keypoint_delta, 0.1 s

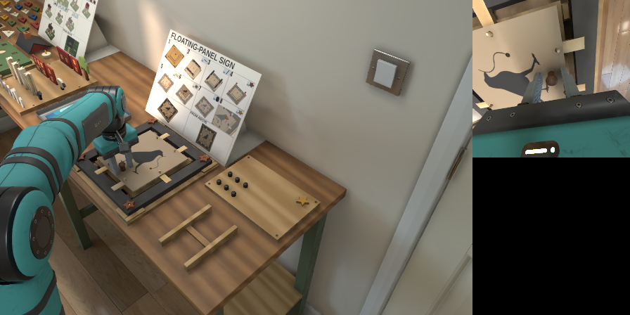R -326 795 849, 0 100 0, -71 0 -70, 36. Base. Camera 1642, 0 67 75, 100 0 0

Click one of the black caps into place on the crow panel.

R500490500 B500500500
